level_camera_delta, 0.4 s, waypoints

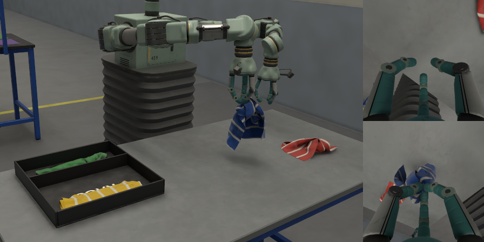R 225 424 1405, 5 100 -7, -64 8 76, 3, tips 0 -10 146, 6 4 145, -9 7 146. L 388 527 1768, 0 100 0, 42 0 -91, 35, tips 0 26 147, 22 -13 147, -22 -13 147. Base. Camera 655, 1 34 94, 100 -4 0

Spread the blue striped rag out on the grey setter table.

R534499526500498500523t500524484i473483476m529481475 L513499533500493500501i501500500m500500500 B499496474
